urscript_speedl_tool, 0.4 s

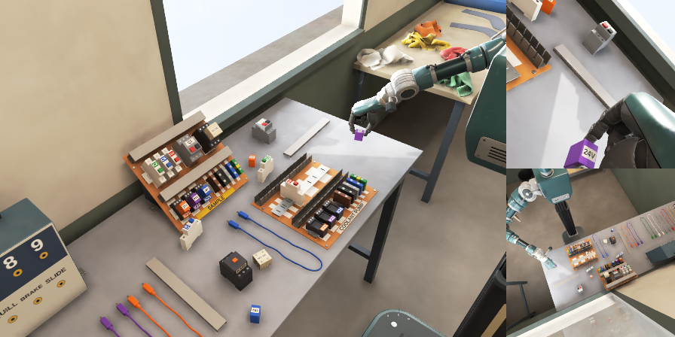R 345 797 1112, 0 100 1, -91 -1 41, 11, tips 15 28 124, 17 65 126, 6 44 67, -9 40 59, -21 40 54. Base. Camera 883, -2 65 76, 100 3 0

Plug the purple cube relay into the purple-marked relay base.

speedl(in_tool([-0.001, 0.001, -0.008, 0.00, 0.00, 0.00]), a=5)
rq_move(255)
set_thumb([0.000, 0.000, 0.000])
set_index([0.000, 0.000, 0.000])
set_middle([0.000, 0.000, -0.006])
set_ring([0.000, 0.001, -0.003])
set_little([-0.001, 0.003, -0.006])
set_base([0.000, 0.000, 0.000])
